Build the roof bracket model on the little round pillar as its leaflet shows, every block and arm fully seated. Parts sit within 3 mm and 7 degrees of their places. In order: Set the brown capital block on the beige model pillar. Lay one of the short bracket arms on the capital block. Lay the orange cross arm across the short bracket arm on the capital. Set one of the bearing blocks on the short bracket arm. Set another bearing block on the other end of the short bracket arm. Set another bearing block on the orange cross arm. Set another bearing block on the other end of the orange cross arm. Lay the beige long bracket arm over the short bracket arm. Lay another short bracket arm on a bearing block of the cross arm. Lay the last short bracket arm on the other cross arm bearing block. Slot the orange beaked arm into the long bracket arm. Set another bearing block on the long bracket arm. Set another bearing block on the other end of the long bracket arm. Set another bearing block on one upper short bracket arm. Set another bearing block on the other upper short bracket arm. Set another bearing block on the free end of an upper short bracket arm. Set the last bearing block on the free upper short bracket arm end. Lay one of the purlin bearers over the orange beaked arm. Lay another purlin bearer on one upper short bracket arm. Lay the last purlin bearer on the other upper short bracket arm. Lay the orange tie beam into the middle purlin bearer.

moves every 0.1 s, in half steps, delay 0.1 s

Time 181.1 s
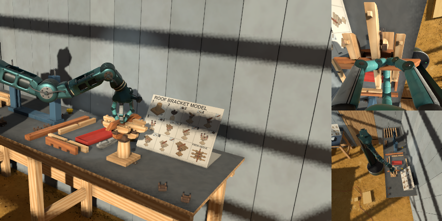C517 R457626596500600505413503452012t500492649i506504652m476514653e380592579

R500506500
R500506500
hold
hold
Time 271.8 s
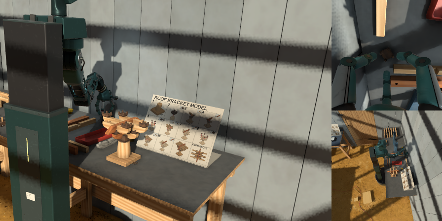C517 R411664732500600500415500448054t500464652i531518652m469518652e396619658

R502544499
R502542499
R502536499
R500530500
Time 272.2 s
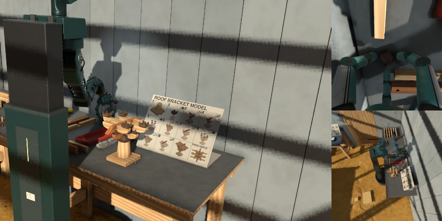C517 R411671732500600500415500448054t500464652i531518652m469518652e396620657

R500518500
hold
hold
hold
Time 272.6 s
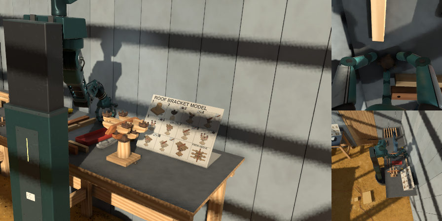C517 R411675732500600500415500448054t500464652i531518652m469518652e396621657

Rt500504500i496497500m504498500
hold
Rt500504500i496497500m504498500
Rt500504500i496497500m504498500
Rt500504500i496497500m504498500
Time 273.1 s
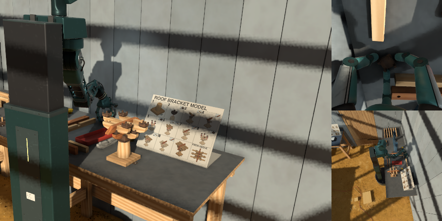C517 R411675732500600500415500448045t500469652i526515652m473516652e396621657

Rt500504500i496497500m504498500
Rt500504500i496497500m504498500
Rt500499500i496497500m499500500
Ri498499500
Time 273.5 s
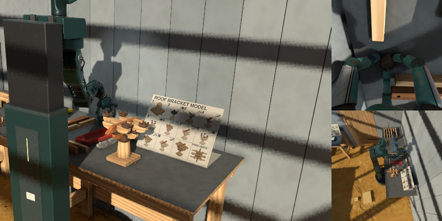C517 R411675732500600500415500448037t500472652i522513653m476514653e396621657

Rt500504499i496498498m505497498
Rt500507498i495497497m508495497
hold
hold
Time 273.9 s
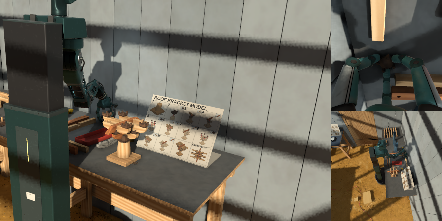C517 R411675732500600500415500448034t500473652i519511651m477513652e396621657

Ri497498499
hold
hold
R500486500
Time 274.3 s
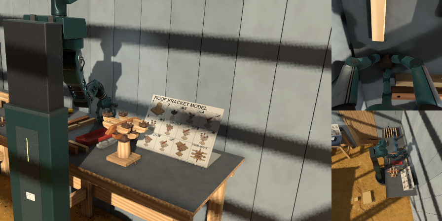C517 R411675732500600500415500448033t500473652i518511651m477513652e396621657

R500460500
R500438500
R500432500
R500448500
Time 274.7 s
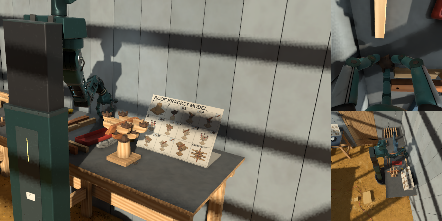C517 R411667732500600500415500448033t500473652i518511651m477513652e396620657

R500474500
R500492500
hold
hold
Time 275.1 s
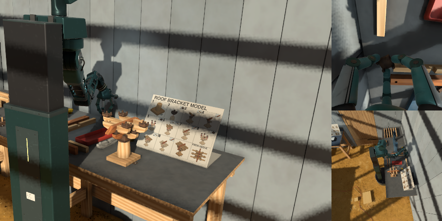C517 R411662732500600500415500448033t500473652i518511651m477513652e396619658

R496464501500490500500
R488426502500480500500
R482398504500472500500i498499500m506496498
R478394502500468500500
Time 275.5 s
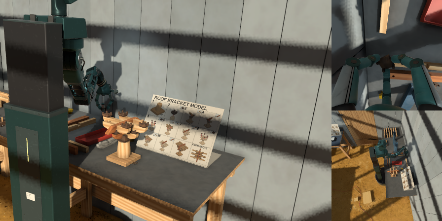C517 R410652732500600500420500440033t500473652i518511651m477513652e395618659

R475388504500466500500
R475390504498468501500
R475392504498468501500
R477396503498468501500
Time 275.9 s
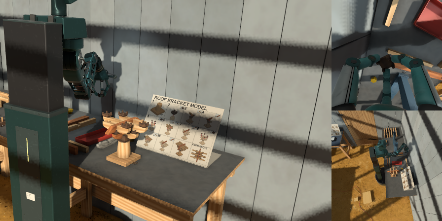C517 R405630733500600500435500424034t500473652i519511652m477513652e394612665

R478408502500472500500
R483426501500480500500
R490458500500488500500
hold
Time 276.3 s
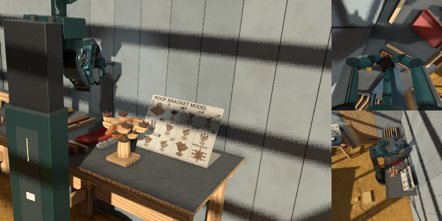C517 R401612733500600500450500413033t500473652i519511652m477513652e393603671

hold
hold
hold
hold
B498500495
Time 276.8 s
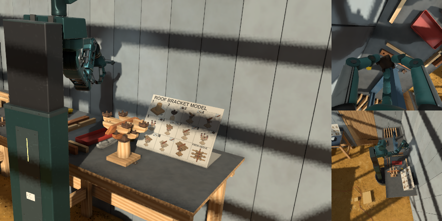C517 R400612733500600500451500413034t500473652i519511652m477513652e393602672

B494500487
B490500476
B486500467
R502498496 B482501458
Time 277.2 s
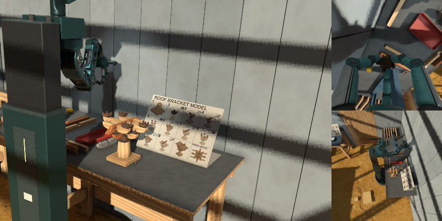C517 R406612730500600500447500415033t500473652i519511652m477513652e395602670

R502498499 B478501449
R502498499 B475501442
R502498499 B472502435
B469502428
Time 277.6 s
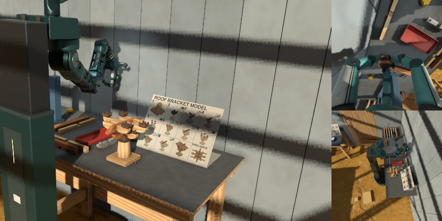C517 R425612717500600500435500424033t500473652i519511652m477513652e404601660

B467502424
B465502421
B464503416
Ri499499499m506495498 B464503413
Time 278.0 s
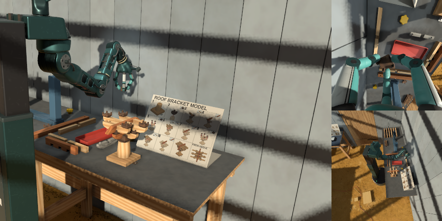C517 R448612694500600500420500440033t500473652i519511652m477513652e415602643

Rm506495498 B464503413
Rm506495498 B464503415
R500500500i498499499m506495497 B464503417
Rm506495497 B465503419
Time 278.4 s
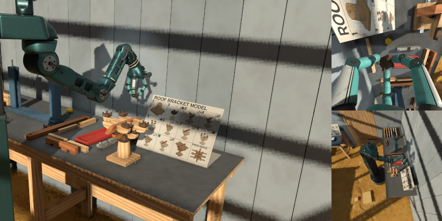C517 R467612662500600500407500462034t500473652i519511652m477513652e422602622

Rm506495497 B467503424
Rm505495498 B470502430
Rm505495498 B473502437
R500502503m505495498 B476502443
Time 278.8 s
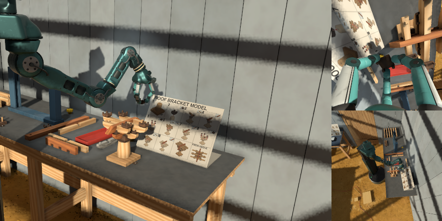C517 R476612632500600500402500482033t500473652i519511651m477513652e424602601

Rm505495498 B479502450
R500500503m505495498 B482501459
Rt500506498m506495498 B486501469
Rm506495498 B491501477
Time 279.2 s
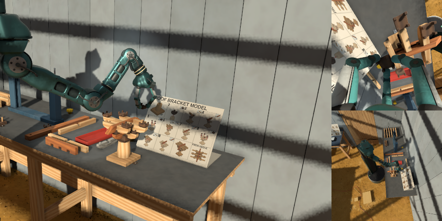C517 R478612612500600500400500496033t500473652i519511651m477513652e422602588

Rm506495497 B495501486
R501502504m506495497
Rm506495497
Rm505495498
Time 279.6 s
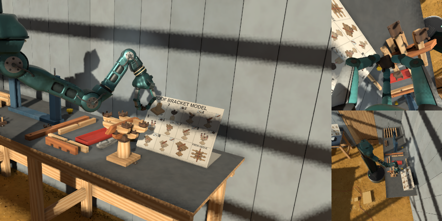C517 R478612609500600500400500499033t500473652i519511651m477513652e421602584

Rm505495498
Rm505495498
Rm506495498
Rm506495498
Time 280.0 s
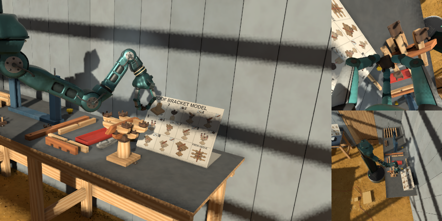C517 R478612608500600500400500499033t500473652i519511651m477513652e421602584

Rm506495497
Rm506495497
Rm506495497
R500504500m505495498
R504522502m505495498
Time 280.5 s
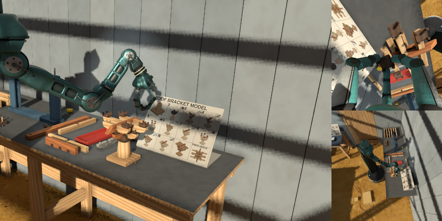C517 R478612608500600500400500499033t500473652i519511651m477513652e421602584

R507540502m505495498
R504548502m506495498
R503542500m506495498
R500526500m506495497
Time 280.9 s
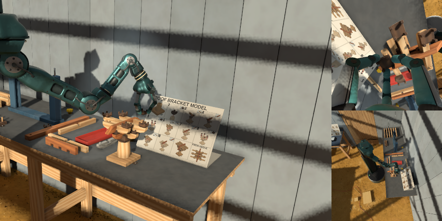C517 R479618609500600500400500499033t500473652i519511651m477513652e420605583

R500510500m506495497
Rm506495497
Rm505495498
R500500500m505495498
R500504500m505495498
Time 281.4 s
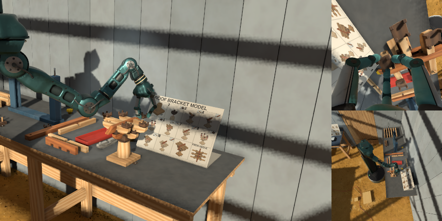C517 R479622609500600500400500499033t500473652i519511651m477513652e418607582

R500510497m506495498
R500512497m506495498
R500510500m506494497
R500508500m506494497
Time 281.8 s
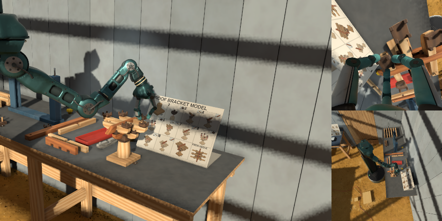C517 R479624608500600500400500499033t500473652i519511651m477513652e418608582

R500508500m506494497
R500508500m505495498
Rm505495498
R498504501m505495498
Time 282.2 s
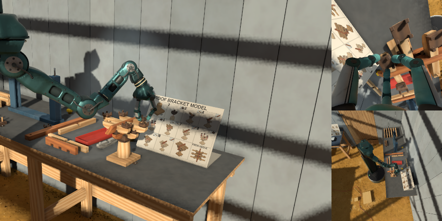C517 R479625608500600500400500499033t500473652i519511651m477513652e418609581

Rm506494497
R500502500m506494497
Rm506494497
Rm505495498
Rm505495498
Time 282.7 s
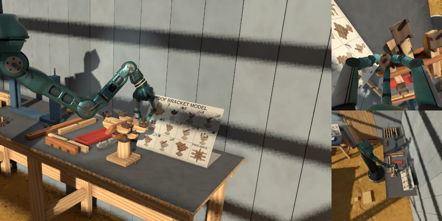C517 R479626609500600500400500499033t500473652i519511651m477513652e417609581

Rt500504499i499499500m504496499
Rt500501500i500499500m502499500
Rt500499500i501500500m500500499
Rt500499500i501501500m499500500
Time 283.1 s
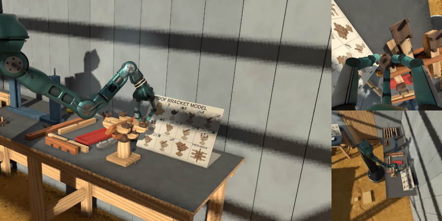C517 R479626609500600500400500499034t500472653i519511652m477514653e417609581

Rt500498500i502501500m498501500
Rt500498500i503502500m498501500
Rt500495500i507504500m495503500
Rt500494500i510505501m494503500
